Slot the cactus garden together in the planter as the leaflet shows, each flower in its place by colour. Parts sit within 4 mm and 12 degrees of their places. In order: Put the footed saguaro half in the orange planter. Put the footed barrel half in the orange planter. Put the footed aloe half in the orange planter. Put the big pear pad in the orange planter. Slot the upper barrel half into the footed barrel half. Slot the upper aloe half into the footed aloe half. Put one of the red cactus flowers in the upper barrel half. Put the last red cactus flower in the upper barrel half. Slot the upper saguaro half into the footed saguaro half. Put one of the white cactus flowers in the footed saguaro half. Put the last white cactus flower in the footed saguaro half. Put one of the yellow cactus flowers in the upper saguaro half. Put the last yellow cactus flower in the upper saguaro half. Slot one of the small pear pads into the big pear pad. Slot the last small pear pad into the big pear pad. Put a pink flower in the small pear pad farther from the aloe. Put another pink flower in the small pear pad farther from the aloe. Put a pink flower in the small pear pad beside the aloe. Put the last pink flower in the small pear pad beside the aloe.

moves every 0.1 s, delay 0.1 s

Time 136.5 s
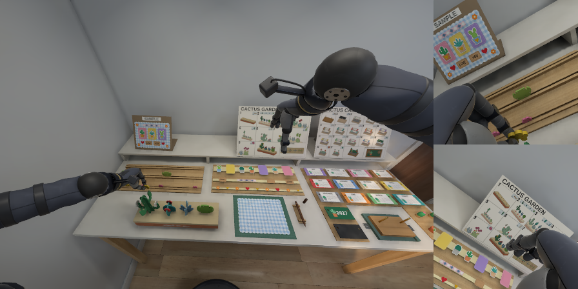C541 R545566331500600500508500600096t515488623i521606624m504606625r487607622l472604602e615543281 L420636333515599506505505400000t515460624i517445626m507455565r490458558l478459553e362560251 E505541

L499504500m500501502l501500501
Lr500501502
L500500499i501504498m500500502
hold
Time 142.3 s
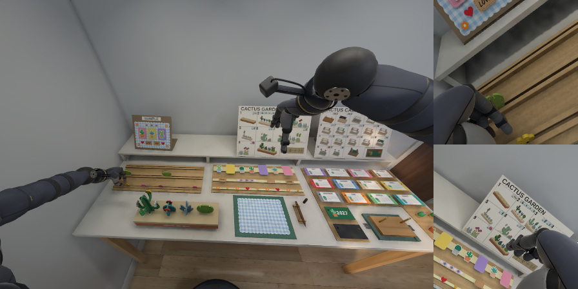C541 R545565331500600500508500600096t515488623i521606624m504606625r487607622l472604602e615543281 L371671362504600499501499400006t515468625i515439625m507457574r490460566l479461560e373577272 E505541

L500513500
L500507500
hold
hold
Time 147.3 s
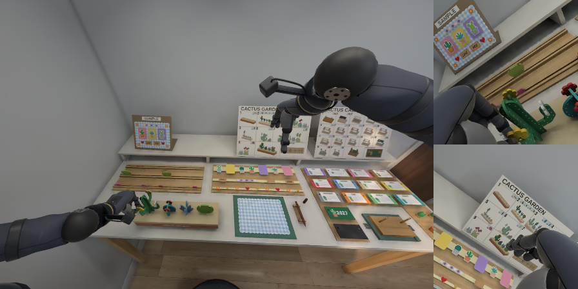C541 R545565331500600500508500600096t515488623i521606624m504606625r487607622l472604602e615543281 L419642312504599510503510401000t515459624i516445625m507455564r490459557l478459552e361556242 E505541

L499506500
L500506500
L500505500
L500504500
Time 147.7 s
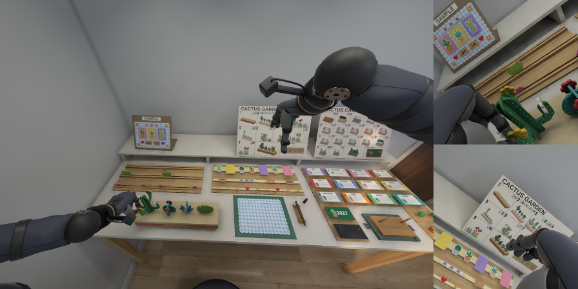C541 R545565331500600500508500600096t515488623i521606624m504606625r487607622l472604602e615543281 L419644312504599510503510401000t515459624i516445625m507455564r490459557l478459552e361557243 E505541

hold
hold
hold
Lt500497499i500503499
Lt499500500i500501500
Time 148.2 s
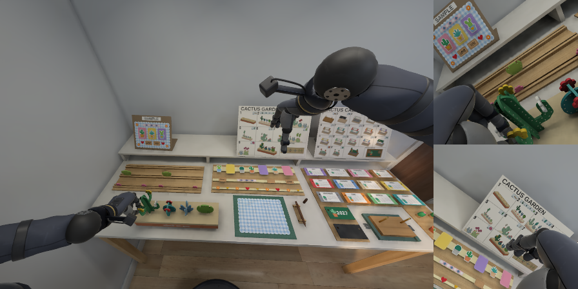C541 R545565331500600500508500600096t515488623i521606624m504606625r487607622l472604602e615543281 L419645312504599510503510401000t515459624i516445625m507455564r490459557l478459552e361558243 E505541

Lt500502500i500498500
Lt500503500i499497500
Lt501504500i500496500
Lt500506500i499495500m500500502r500500502l500500502
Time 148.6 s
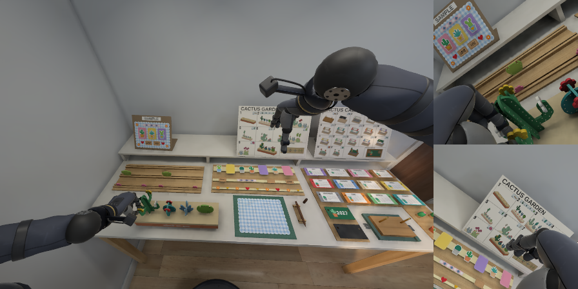C541 R545565331500600500508500600096t515488623i521606624m504606625r487607622l472604602e615543281 L419645312504599510503510401000t515462624i516443625m507455564r490459557l478459552e361557243 E505541

Lm500502504r500502503
Lm500502505r500501506l500502505
Lm500502504l500501503
Lm500501504r500500504l500500503
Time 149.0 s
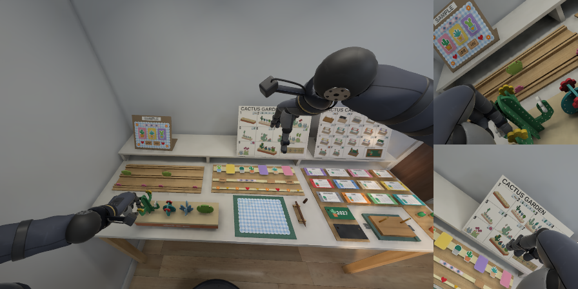C541 R545565331500600500508500600096t515488623i521606624m504606625r487607622l472604602e615543281 L419645312504599510503510401004t515467624i515438625m507457569r490460562l478460555e361557243 E505541

L500496500m499500502l501500502
L500490500m499500502r500500502
L501482502m500499502r500500502l500500501
L501473505l500500501
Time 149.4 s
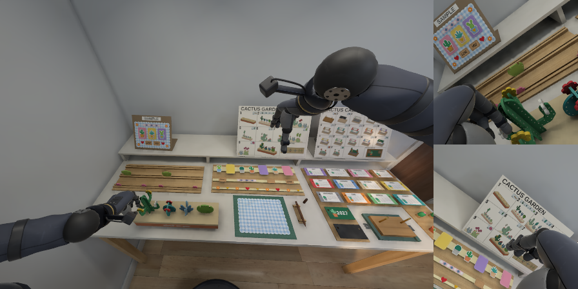C541 R545565331500600500508500600096t515488623i521606624m504606625r487607622l472604602e615543280 L419642312504599510503510401005t515467624i515438626m506458572r490460565l479460558e361557242 E505541

L501472515499500500500m500499502
L503479531
L504490544498500501500
L504501549497500501500l501501501
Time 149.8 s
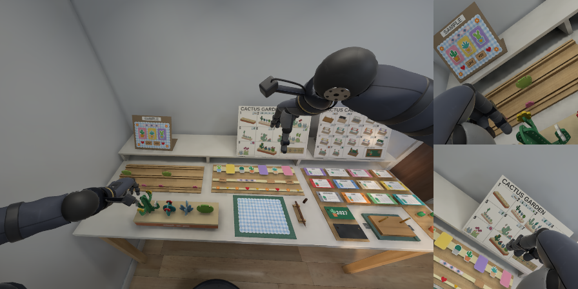C541 R545565331500600500508500600096t515488623i521606624m504606625r487607622l472604602e615543281 L420632322503599509503509400005t515467624i515438626m506457574r490460566l478460559e361556243 E505541

L504509549498500501500e509515542
L504514547498501501500
L504515546
L504519544498500501500
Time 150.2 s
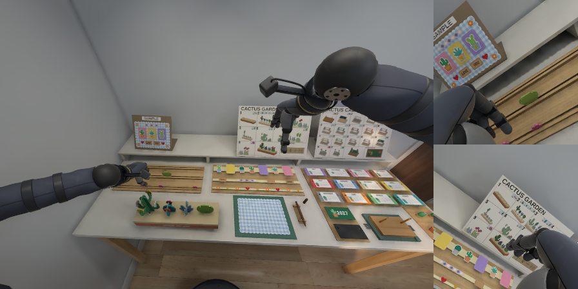C541 R545565331500600500508500600096t515488623i521606624m504606625r487607622l472604602e615543280 L422636343502600505502505400005t515467624i515438626m506457574r490460566l479461560e365563260 E505541

L503521544498500501500
L503523544499500501500
L503526542499500501500
L504527541498500501500e526513534
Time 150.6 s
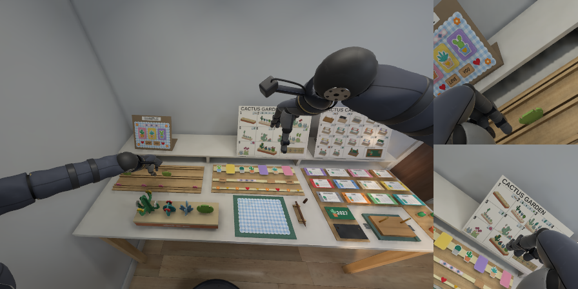C541 R545565331500600500508500600096t515488623i521606624m504606625r487607622l472604602e615543280 L423646362501600502501502400005t515467624i515438626m506457574r490460566l479461560e373569276 E505541

L503527536e526512530
L502526529500500501500e523514522
L501524517e517512514
L500520507
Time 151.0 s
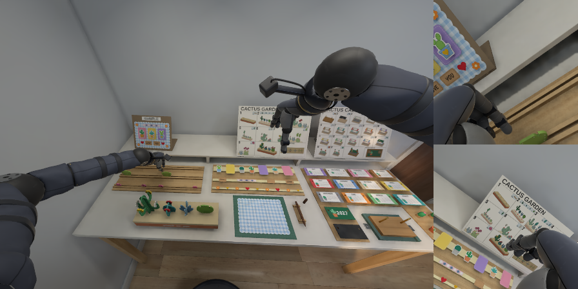C541 R545566331500600500508500600096t515488623i521606624m504606625r487607622l472604602e615543280 L424657376500600499501499400005t515467624i515438626m506457574r490460566l479461560e384575288 E505541

L499513501
hold
hold
L500500499
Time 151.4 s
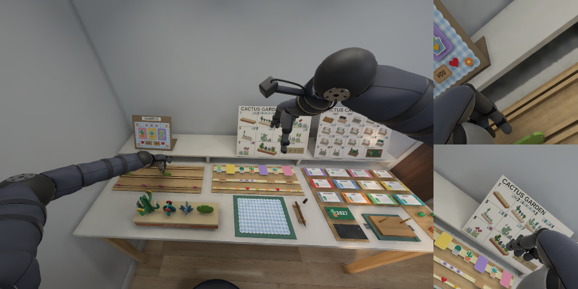C541 R545566331500600500508500600096t515488623i521606624m504606625r487607622l472604602e616543281 L424662377500600500501500400005t515467624i515438626m506457574r490460566l479461560e387578291 E505541

hold
L500505500
L499513499
L500517499
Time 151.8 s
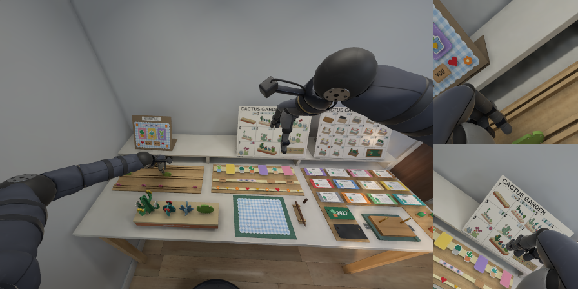C541 R545566331500600500508500600096t515488623i521606624m504606625r487607622l472604602e615543281 L424663377500600500501500400005t515467624i515438626m506457574r490460566l479461560e387578291 E505541

L500516500
L500510500
L500504500
hold
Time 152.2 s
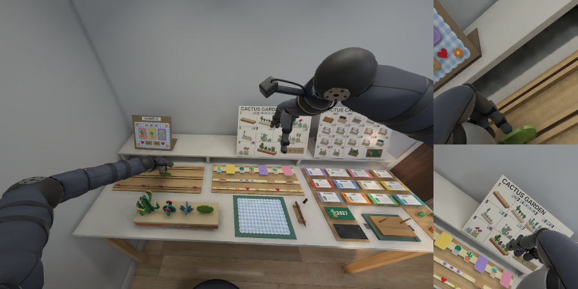C541 R545566331500600500508500600096t515488623i521606624m504606625r487607622l472604602e615543280 L424669377500600500501500400005t515467624i515438626m506457574r490460566l479461560e389582291 E505541

hold
Lt500496500i500505500
Lt500495500i501505500
Li501506500
Lt500496500i501506500
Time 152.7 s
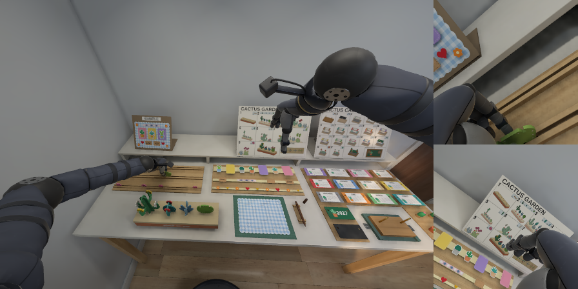C541 R545566331500600500508500600096t515488623i521606624m504606625r487607622l472604602e615543281 L424669377500600500501500400001t515465624i516441626m506457574r490460566l479461560e389582291 E505541

Lt500496500i500505500
Lt500496500i500505499
Lt500498499
Lt501494497i502508497m500500499r500499498l500500498
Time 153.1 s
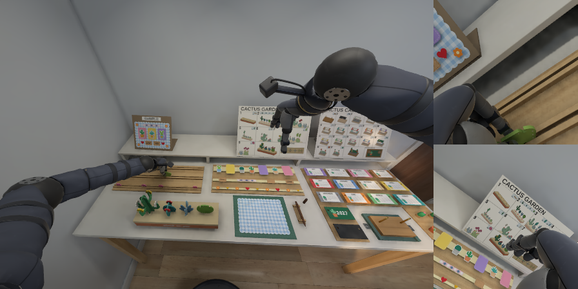C541 R545566331500600500508500600096t515488623i521606624m504606625r487607622l472604602e615543281 L424669377500600500501500400000t515462625i516445626m506457574r490460566l479461560e389582291 E505541

L500499500t501493497m500500497r500500497l500500497
L500493500t501492497i501508497
L502486499500501499500m500500497r500500497l501500497
L508480493500503499500m500500497r500500497
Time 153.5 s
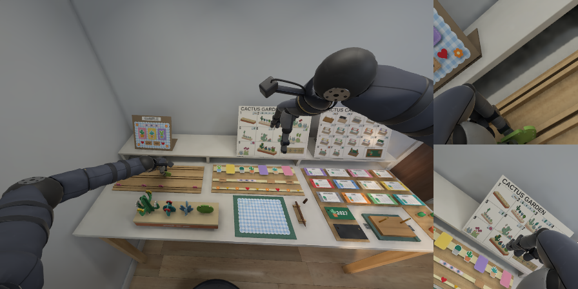C541 R545566331500600500508500600096t515488623i521606624m504606625r487607622l472604602e615543280 L424668377500600500501500400000t515462624i517447626m506457571r490460564l479461557e389581291 E505541

L515476486500506500500i501507498m500500497l501499498
L521477482500512500500m500500497r500500497l500499498
L524482480500517499500e490486495
L525485479500519499500t501493498m500500497r500499498l500499498
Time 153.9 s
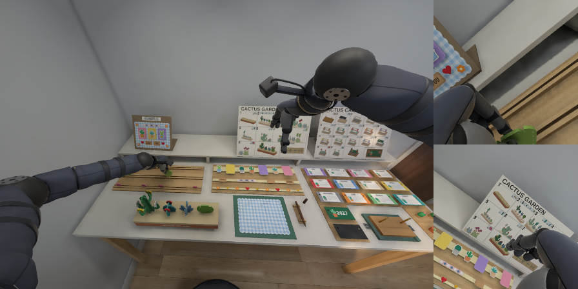C541 R545566331500600500508500600096t515488623i521606624m504606625r487607622l472604602e615543281 L430659372500600500491500400000t515461624i516447626m506457568r490460561l479460555e384577288 E505541

L525487479500519499500
L525487479500519499500
L525487480501519498500m500499499r500499499l500499499
L525488479500518499500
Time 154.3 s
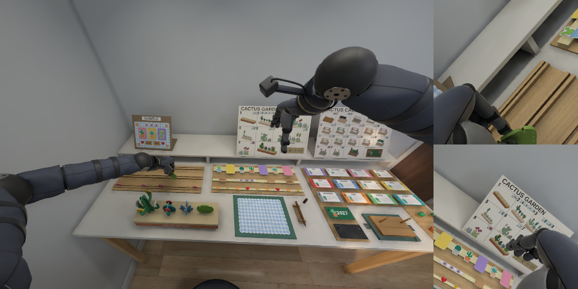C541 R545565331500600500508500600096t515488623i521606624m504606625r487607622l472604602e615543281 L441652363502600501463501407000t515461624i516447626m506457565r490459559l479459553e381572286 E505541

L525488479500518499500
L526488479500519499500r499499499
L525489479500519499500e501489504
L526489479500519498500
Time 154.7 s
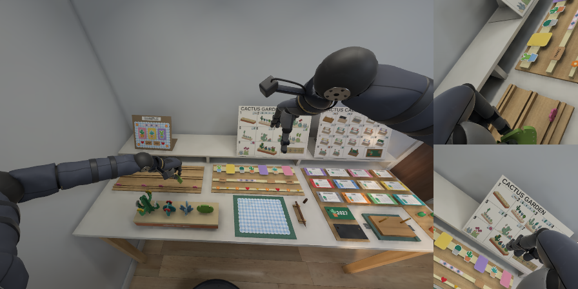C541 R545565331500600500508500600096t515488623i521606624m504606625r487607622l472604602e615543281 L452647354503600501439503421000t515461624i516447626m506456565r490458558l478458552e380569286 E505541

L526489479500519498500
L526490479500519499500
L526490479501519499500
L525491478501519499500
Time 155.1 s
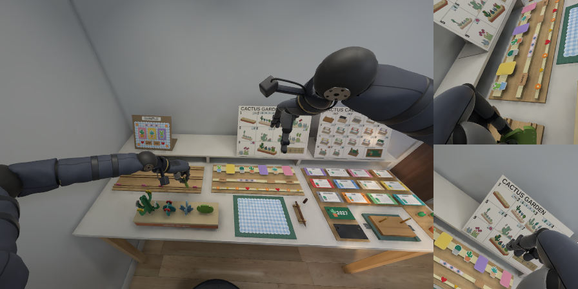C541 R545565331500600500508500600096t515488623i521606624m504606625r487607622l472604602e615543281 L463642345505600500419505441000t515461624i516447626m506456565r490458558l478458552e381565288 E505541

L525491479500519499500
L526491479500519499500
L526491479500518499500
L527492478500518499500e511501511
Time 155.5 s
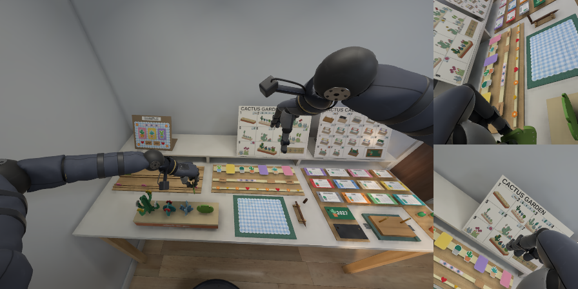C541 R545565331500600500508500600096t515488623i521606624m504606625r487607622l472604602e615543281 L474638335507600500406506466000t515461624i516447626m506456565r489458558l478458552e384565291 E505541

L528493477500518499500e512500512
L528495477501515499500e514499513
L526498479501510499500
L518505485500505499500
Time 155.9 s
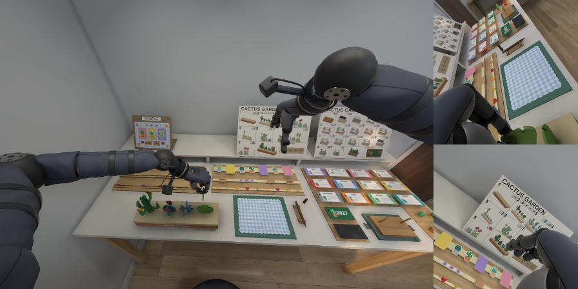C541 R545565331500600500508500600096t515488623i521606624m504606625r487607622l472604602e615543281 L486636326508600499401508491000t515461624i516447626m506456565r489458558l478458552e389565296 E505541

L508510492
L502508498
hold
hold
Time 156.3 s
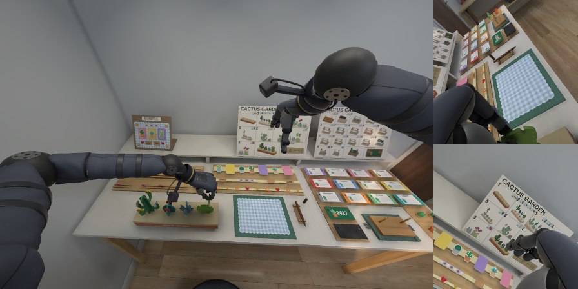C541 R545566331500600500508500600096t515488623i521606624m504606625r487607622l472604602e615543281 L491638321508600499400508496000t515461624i516447626m506456565r489458558l478458552e392567299 E505541

hold
L499503499500500499500
L498507499500500497500
L498507500
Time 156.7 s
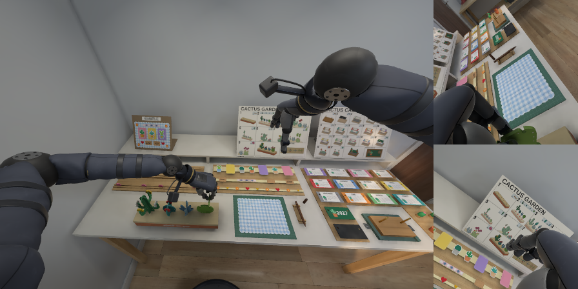C541 R545566331500600500508500600096t515488623i521606624m504606625r487607622l472604602e615543281 L491639321509600499400509496000t515461624i516447626m506456565r489458558l478458552e392568298 E505541

L499505500
L500505500
L501506500
L501504500
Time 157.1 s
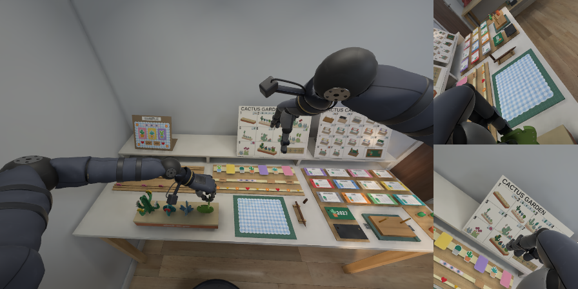C541 R545566331500600500508500600096t515488623i521606624m504606625r487607622l472604602e616543281 L491642321511599499401511496000t515461624i516447626m506456565r489458558l478458552e392570297 E505541

hold
hold
L499505500
L500510500
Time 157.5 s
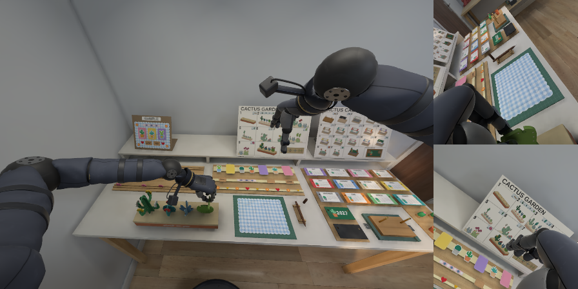C541 R545566331500600500508500600096t515488623i521606624m504606625r487607622l472604602e615543281 L491643321511599499401511496000t515461624i516447626m506456565r489458558l478458552e392570298 E505541

L500512499
L500510499
L500508500
L500505500
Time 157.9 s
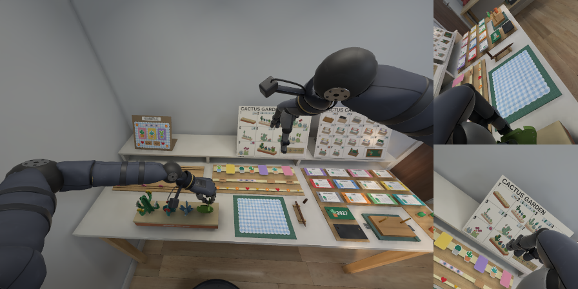C541 R545566331500600500508500600096t515488623i521606624m504606625r487607622l472604602e615543281 L491647321511599499401511496000t515461624i516447626m506456565r489458558l478458552e392573297 E505541

L500502500
L500501500
hold
Lt501494499i502509497
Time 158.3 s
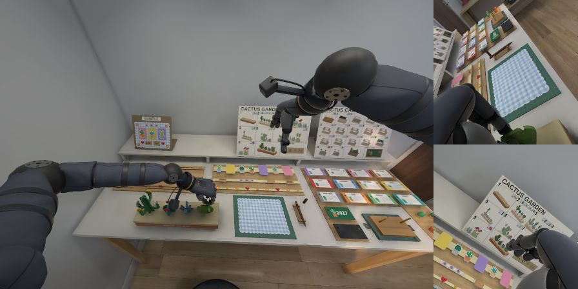C541 R545566331500600500508500600096t515488623i521606624m504606625r487607622l472604602e615543281 L491648321511599499401511496000t515461624i516446626m506456565r490458558l478458552e393574298 E505541

Lt501496499i501507498
Lt500499499i500502499
Lt500500499i499499500
Lt500501500i500497500
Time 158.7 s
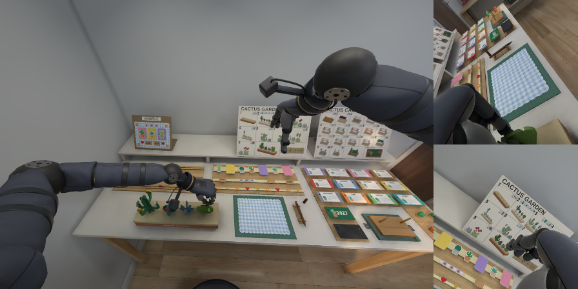C541 R545566331500600500508500600096t515488623i521606624m504606625r487607622l472604602e615543281 L491649321511599499401511496000t515462624i516447626m506456565r490458558l478458552e393574297 E505541

Lt500503500i499496500
Lt500504500i499495500
Lt500506500i499493500m500501503r500502503l500501502
Lt500503500m500502504r501503504l501503503
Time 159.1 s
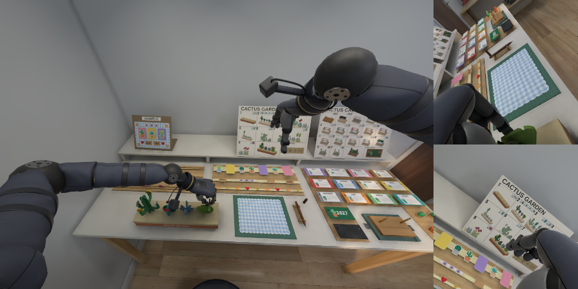C541 R545566331500600500508500600096t515488623i521606624m504606625r487607622l472604602e615543281 L491649321511599499401511496000t515465624i516443626m506456565r490458558l478458552e393574298 E505541

Li500497500m500503505r500501506l500501503
Lm500500506
L500499500r500499503l500500502
L500493500m500498504r500500502
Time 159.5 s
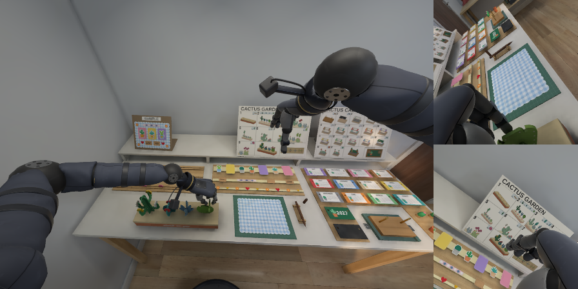C541 R545566331500600500508500600096t515488623i521606624m504606625r487607622l472604602e615543281 L491649321511599499401511496004t515468624i516438626m506458570r490460563l478460555e393574297 E505541

L497487500r500500502l500500502
L488484505500499500500l500500502
L476485511500496500500r500500501e484488489
L464489516500492501500
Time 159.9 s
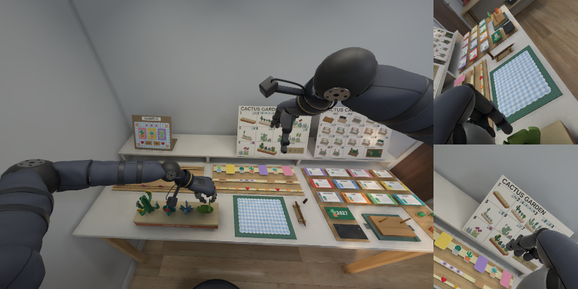C541 R545566331500600500508500600096t515488623i521606624m504606625r487607622l472604602e615543281 L487643323511599499401511494005t515468624i516438626m506456574r490460566l478460558e388570295 E505541

L455495519500487502500l501500501
L452499521500483503500
L452501522501482503500
L453501522501482503500e482490479
